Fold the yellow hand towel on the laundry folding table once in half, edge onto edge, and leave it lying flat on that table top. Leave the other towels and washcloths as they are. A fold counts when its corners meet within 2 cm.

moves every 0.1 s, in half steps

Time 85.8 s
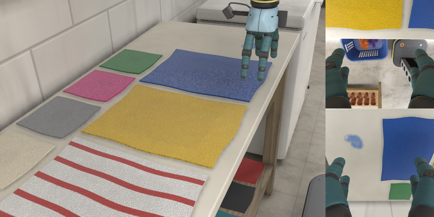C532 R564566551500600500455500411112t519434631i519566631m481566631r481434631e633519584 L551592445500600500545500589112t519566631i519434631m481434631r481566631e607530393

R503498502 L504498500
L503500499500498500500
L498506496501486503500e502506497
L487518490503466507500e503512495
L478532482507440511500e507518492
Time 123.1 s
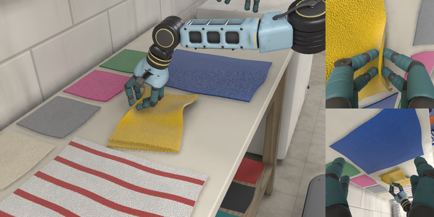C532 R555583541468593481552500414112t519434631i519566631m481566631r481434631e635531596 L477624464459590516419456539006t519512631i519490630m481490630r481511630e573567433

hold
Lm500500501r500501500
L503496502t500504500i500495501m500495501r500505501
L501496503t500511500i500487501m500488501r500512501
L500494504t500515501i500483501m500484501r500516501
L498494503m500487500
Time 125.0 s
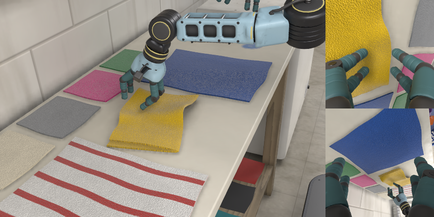C532 R555583541468593481552500414112t519434631i519566631m481566631r481434631e635531596 L476620464461591514415459533039t519528632i519472631m481472631r481528631e572565435

L558468485494480475500
L574478486491488472500
L583492489492494470500
L585504490491498472500
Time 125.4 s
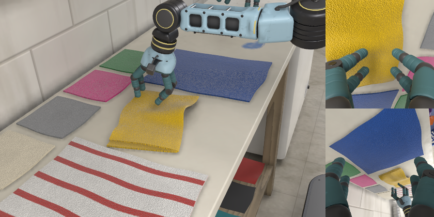C532 R555583541468593481552500414112t519434631i519566631m481566631r481434631e635531596 L486617462473596508408472528039t519528632i519472631m481472631r481528631e573563430

L575514491494500475500
L562524490493500480500
L549528492496500484500
L540526491
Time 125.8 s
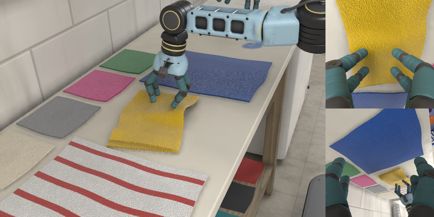C532 R555583541468593481552500414112t519434631i519566631m481566631r481434631e635531596 L495621460483598505406482528039t519528632i519472631m481472631r481528631e575564426

L535524493498500492500
L530522492498500492500
L528520491
L527520493498500492500
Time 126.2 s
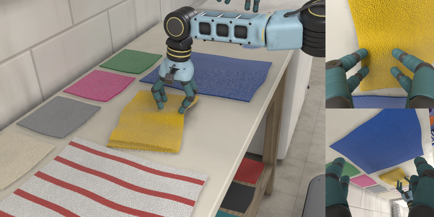C532 R555583541468593481552500414112t519434631i519566631m481566631r481434631e635531596 L500625459487599504405486528039t519528632i519472631m481472631r481528631e576565423

L524518495
L521514496499500495500
L518512497499500495500
L515508498499500495500
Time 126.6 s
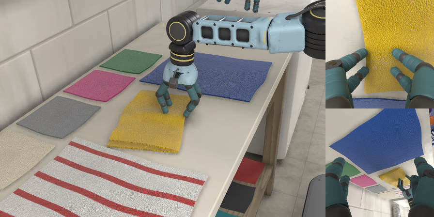C532 R555583541468593481552500414112t519434631i519566631m481566631r481434631e635531596 L502627458490599503405489529039t519528632i519472631m481472631r481528631e577566422

L511504497499500495500
hold
hold
hold
hold
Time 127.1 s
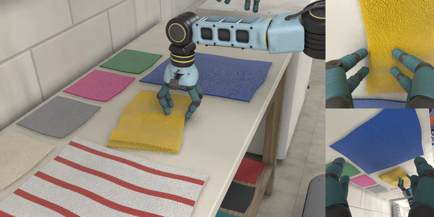C532 R555583541468593481552500414112t519434631i519566631m481566631r481434631e635531596 L503628458492600502405491529039t519528632i519472631m481472631r481528631e577566423

L498486499498502496500t500511500i500489500m500489500r500511500
L492472498498500492500t500513500i500487500m500487500r500513500
L484462495496488486500
L481458496498468485500
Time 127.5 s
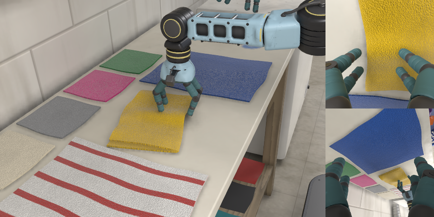C532 R555583541468593481552500414112t519434631i519566631m481566631r481434631e635531596 L502624457496600501404496527063t519540632i519461631m481461631r481539631e575565425

L485468498497432489500
L493480500499398495500r500501500
L500490500499370497500
L503494499500356500500
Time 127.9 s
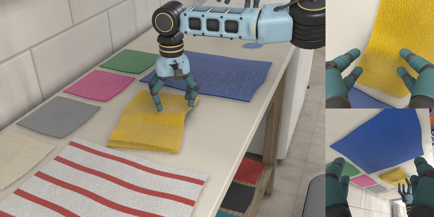C532 R555583541468593481552500414112t519434631i519566631m481566631r481434631e635531596 L500621457500600500403500476065t519541632i519460631m481460631r481541631e573563431

L503496499500350500500
L503500499500354500500
L503508502500378500500
L504520500500406500500
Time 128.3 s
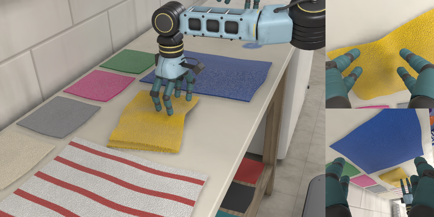C532 R555583541468593481552500414112t519434631i519566631m481566631r481434631e635531596 L500622457500600500443500418065t519541632i519460631m481460631r481541631e573564431

L504528500500430500500
L504530500500446500500
L503528502500464500500
L503522502
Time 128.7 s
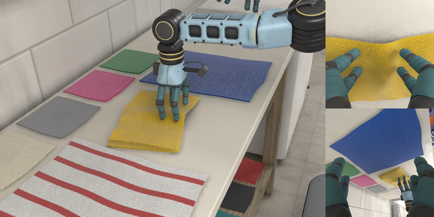C532 R555583541468593481552500414112t519434631i519566631m481566631r481434631e635531596 L500627457500600500468500405065t519541632i519460631m481460631r481541631e573566433

hold
L504506500500496500500
hold
hold
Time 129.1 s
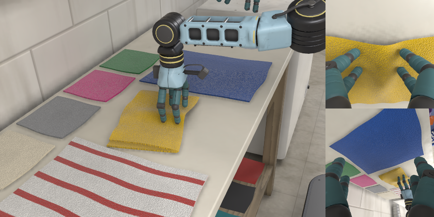C532 R555583541468593481552500414112t519434631i519566631m481566631r481434631e635531596 L500628457500600500471500404065t519541632i519460631m481460631r481541631e573567433

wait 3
L503500499
hold
L503502499
L503502502
L503502502t500502500i500497500m500497500r500502500
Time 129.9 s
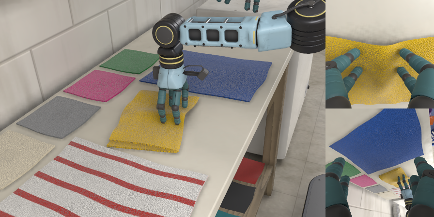C532 R555583541468593481552500414112t519434631i519566631m481566631r481434631e635531596 L500629457501600500471500404065t519541632i519460631m481460631r481541631e573567433

hold
L506498501t500504500i500495500m500495500r500505500
L507498500
L507500500
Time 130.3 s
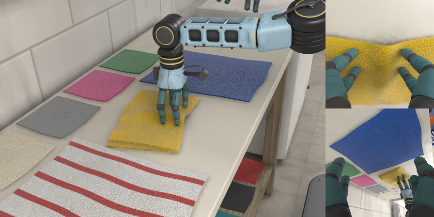C532 R555583541468593481552500414112t519434631i519566631m481566631r481434631e635531596 L500629457500600500470500404072t519544632i519456631m481456631r481544631e573567433

Li500499500m500499500
Lt500503500i500497500m500497500r500503500
L504500500
Lt500505500i500495500m500495500r500504500
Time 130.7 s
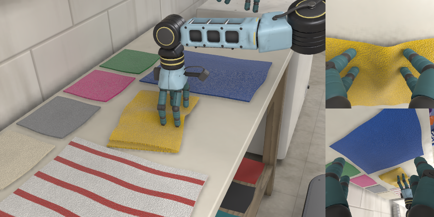C532 R555583541468593481552500414112t519434631i519566631m481566631r481434631e635531596 L500629457500600500470500404078t519547632i519453631m481453631r481547631e573567433

L505500499
Lt500505500i500495500m500495500r500505500
L507500500
L507500500t500504500i500495500m500495500r500506500
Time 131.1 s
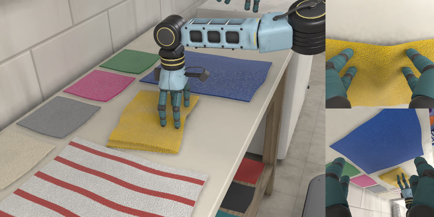C532 R555583541468593481552500414112t519434631i519566631m481566631r481434631e635531596 L501630457500600500470500404088t519552632i519448631m481448631r481551632e573567432

L507500500r500506499
Lm500496500r500506499
L504500500i500499500
L504500500m500497499
hold
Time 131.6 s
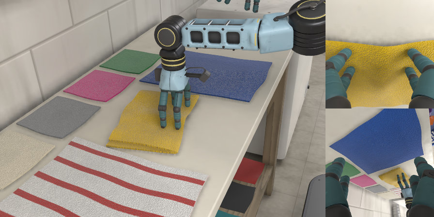C532 R555583541468593481552500414112t519434631i519566631m481566631r481434631e635531596 L501630457500600500471500404093t519554632i519445631m481445631r481556631e573567432

Li500502500m500499500r500499500
Lt500496500i500509501m500508501r500491501
Lt500491501i500515502m500515502r500484502
Lt500491500i500515501m500516501r500483501
Li500508500m500510501r500489501
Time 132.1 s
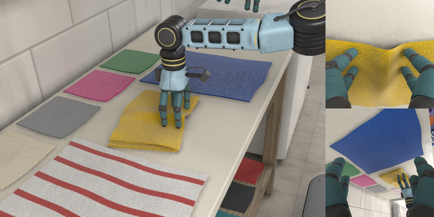C532 R555583541468593481552500414112t519434631i519566631m481566631r481434631e635531596 L501630457500600500471500404073t519547632i519457633m481454632r481546632e573567432

Lm500506499r500494499
Lt500498499i500501499r500496499
Lt500498499m500504499
Lt500497500i500501499m500504500r500496500
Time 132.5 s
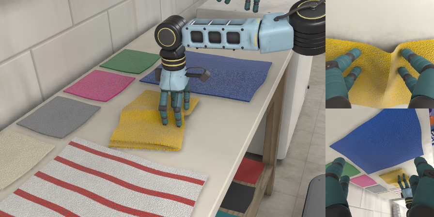C532 R555583541468593481552500414112t519434631i519566631m481566631r481434631e635531596 L501630456500600500471500404066t519543631i519460632m481458631r481542631e573567432

Lt500497500i500502499m500504500r500496500
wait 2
Lt500499500
Lt500503500i500496500m500499500r500501500
Lt500511501i500486501m500490501r500510501
Lt500517500i500480500m500483500r500517500
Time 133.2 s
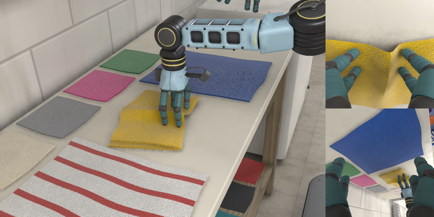C532 R555583541468593481552500414112t519434631i519566631m481566631r481434631e635531596 L501630457500600500470500404076t519547632i519455632m481455632r481546632e573567432

Lt500515499i500483499m500483499r500517499
Li500489499m500485498r500514498
Lm500489498r500511498
Lm500492498
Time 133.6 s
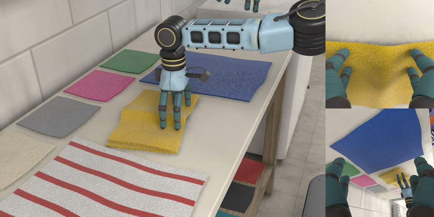C532 R555583541468593481552500414112t519434631i519566631m481566631r481434631e635531596 L501630456500600500471500404101t519559631i519441631m481439631r481561631e573567432

Lt500504500i500496500m500491498r500509498
Lt500504500i500496500m500492498r500508499
Lm500494499
Lr500501500
Lt500503500i500497500m500498500r500498501
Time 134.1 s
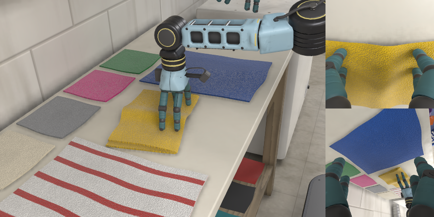C532 R555583541468593481552500414112t519434631i519566631m481566631r481434631e635531596 L501630456500600500471500404112t519565631i519436631m481430629r481569630e573567432

Li500497500m500502501r500497501
Lm500503502
Lr500497501
Lm500503502r500497502
Lm500503502
Lm500504501
Lm500504501r500497501
L504498500
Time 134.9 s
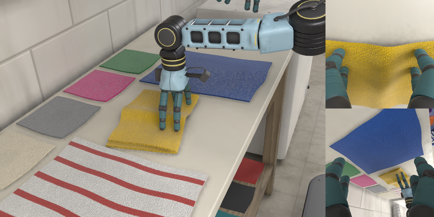C532 R555583541468593481552500414112t519434631i519566631m481566631r481434631e635531596 L501630457500600500470500404112t519566631i519434631m481433631r481567631e573567432

Lm500503501
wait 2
L502482497499500502500
L500466488496500502500
R503498502 L495448469494500506500r500499500
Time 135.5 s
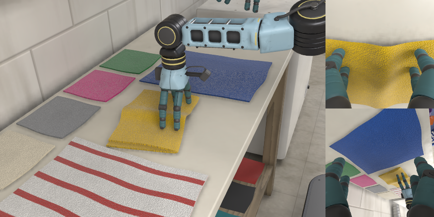C532 R555583541468593481552500414112t519434631i519566631m481566631r481434631e635531596 L501628456500600500471500404112t519566631i519434631m481435632r481565632e574567431

L488440449490500508500m500499500r500501500
L484444425488500512500
L479456413486500515500
L476476402486500515500
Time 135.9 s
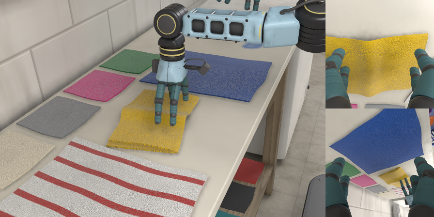C532 R555583541468593481552500414112t519434631i519566631m481566631r481434631e635531596 L498620447495600495471493405112t519566631i519434631m481434632r481566632e574563426

L474492399486500515500
L475506404487500513500
L478516415487500511500
L485526435489500507500
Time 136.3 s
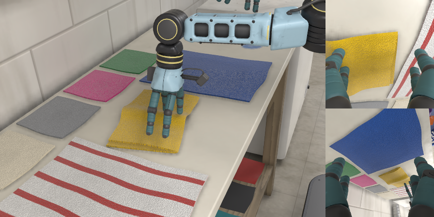C532 R555583541468593481552500414112t519434631i519566631m481566631r481434631e635531596 L494620432488599488471485405112t519566631i519434631m481434632r481566632e576562423

L492532455
L496526475493500503500
hold
hold
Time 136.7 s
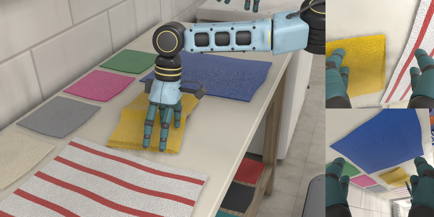C532 R555583541468593481552500414112t519434631i519566631m481566631r481434631e635531596 L492625426486598484472481406112t519566631i519434631m481434632r481566632e576563424

hold
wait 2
L503500502
hold
L503502502
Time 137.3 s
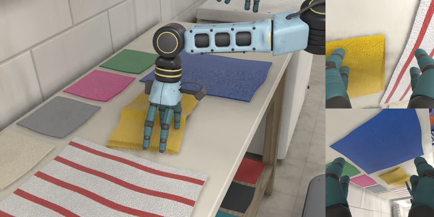C532 R555583541468593481552500414112t519434631i519566631m481566631r481434631e635531596 L492625426486598484472480406112t519566631i519434631m481434632r481566632e576564424

hold
L504502500
L504502500
L502502497
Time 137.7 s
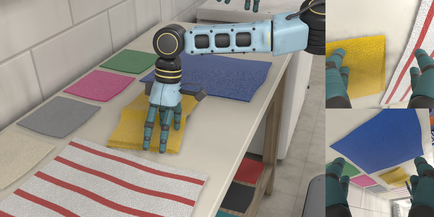C532 R555583541468593481552500414112t519434631i519566631m481566631r481434631e635531596 L492626426486598484472480406112t519566631i519434631m481434632r481566632e576564424

L501502494
L500502488
L499502486
L500502484
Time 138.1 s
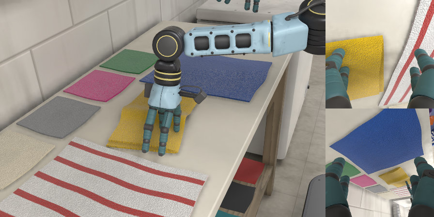C532 R555583541468593481552500414112t519434631i519566631m481566631r481434631e635531596 L491627424486598484472481406112t519566631i519434631m481434632r481566632e575564424

L500502484
L499502486
L498502487
L501502491
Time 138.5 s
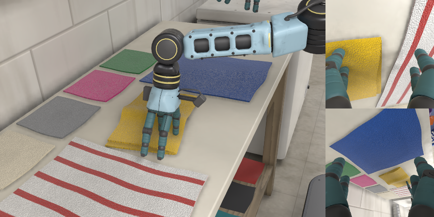C532 R555583541468593481552500414112t519434631i519566631m481566631r481434631e635531596 L491627422486598484472481406112t519566631i519434631m481433631r481566632e575564426

L501502494
Lm500501500
hold
Li500501501m500502500
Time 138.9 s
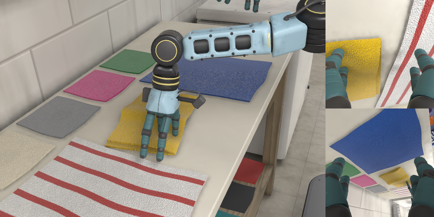C532 R555583541468593481552500414112t519434631i519566631m481566631r481434631e635531596 L490627421486598484472481406112t519566631i519432630m481433630r481566632e575564426

hold
Li500502501m500503500
Lm500503501
L504496500500500500500i500503501m500502501
L503486502501500503500m500501501
L501474503500498504500
L491462507502492513500i500503501m500500501
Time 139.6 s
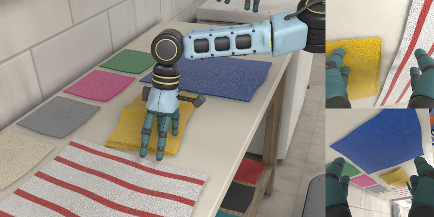C532 R555583541468593481552500414112t519434631i519566631m481566631r481434631e635531596 L490626421486598485472481406112t519566631i519434631m481435631r481566632e575563425

L480454509504486521500i500501500m500499500
L471456510506480529500i500499500
L462466513508478533500
L455478513507476535500
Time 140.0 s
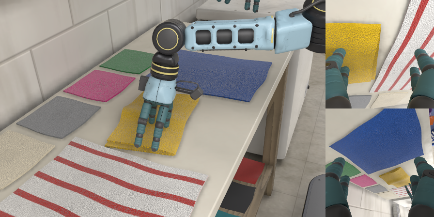C532 R555583541468593481552500414112t519434631i519566631m481566631r481434631e635531596 L486620423475596485483481403112t519566631i519434631m481434631r481566632e576562422

L451490515507476535500
L448502518505476535500
L449514519504476533500
L459526515501482526500
